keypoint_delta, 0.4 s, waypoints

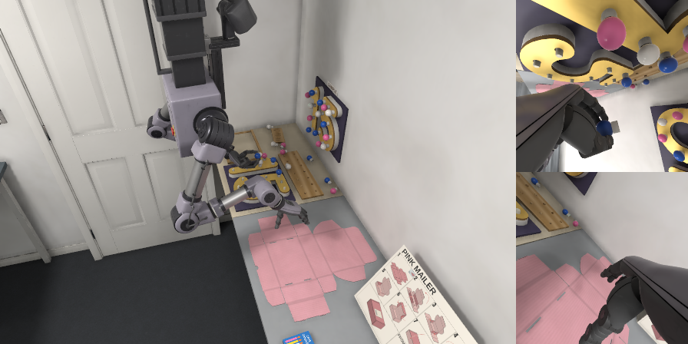R 113 1118 1041, 4 99 -11, 92 0 39, 96, tips 15 -12 123, 26 105 124, 5 106 125, -16 106 122, -40 102 103. L -26 1104 1483, 89 -45 -13, -29 -75 59, 23, tips 15 -26 124, 22 -64 125, 5 -64 125, -12 -43 56, -28 -40 50. Base. Camera 2082, -1 63 78, 100 2 0

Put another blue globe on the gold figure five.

R500500500t500500500 L460491458519559564510522568t502486497i500506499m500507498r500500500l500500500 B500500500
